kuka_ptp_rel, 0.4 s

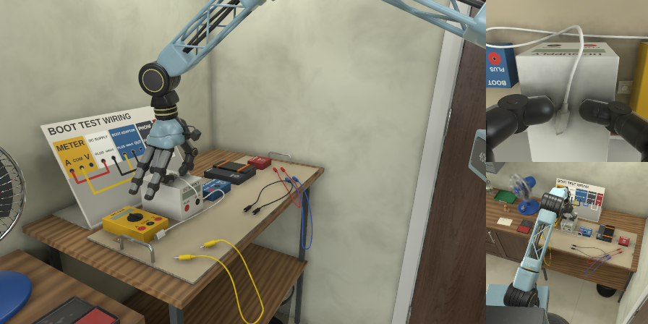R joints 19 57 13 74 -23 53 -67, 851 -193 114, -5 -11 -99, 34 93 -12, 23, tips 0 -24 158, 30 125 157, 0 22 160, -30 125 157. Torso joints 597. Base. Camera 449 606 452, 24 -92 -32, -97 -26 0

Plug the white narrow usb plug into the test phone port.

PTP_REL {A1 0.14, A2 -0.03, A3 -0.01, A4 0.12, A5 -0.02, A6 -0.10, A7 -0.09}
GRIP(11.8)
SET_thumb({thumb_x 0.0, thumb_y 4.9, thumb_z -0.1})
SET_middle({middle_x 0.0, middle_y -6.9, middle_z -0.2})
